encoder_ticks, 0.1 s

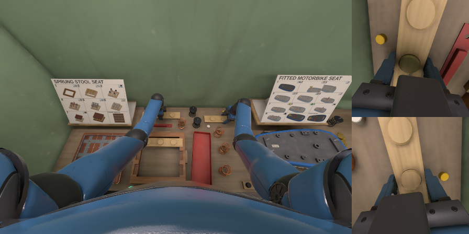R joints 21 33 48 14 -79 -113, 607 -363 22, 12 20 -97, 99 -3 12, 58. L joints -11 34 46 -1 -73 -80, 641 114 21, 12 0 -99, -99 1 -12, 58. Torso joints 727. Base. Head 0 58. Camera 100 0 859, 53 0 -85, 0 -100 0
2288,2421,2595,2205,1152,767,58,1926,2439,2570,2035,1215,1139,58,727,0,0,2048,2049,2708

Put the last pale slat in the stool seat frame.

2288,2391,2715,2203,1066,788,49,1921,2419,2663,2034,1144,1143,49,727,0,0,2048,2049,2708
